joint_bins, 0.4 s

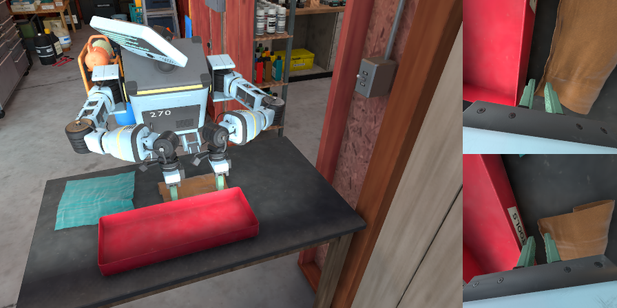R joints 119 18 -85 84 78 -90 -27, 588 -58 35, 15 -1 -99, -99 -4 -15, 20. L joints 117 26 -82 92 77 -92 -25, 577 109 36, 15 0 -99, -99 -2 -15, 20. Torso joints 315. Base. Camera 1428 -81 782, -79 22 -57, 27 96 0

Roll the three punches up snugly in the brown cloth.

140 139 133 139 143 117 127 61 136 121 135 133 140 114 140 108 128 128 128 128
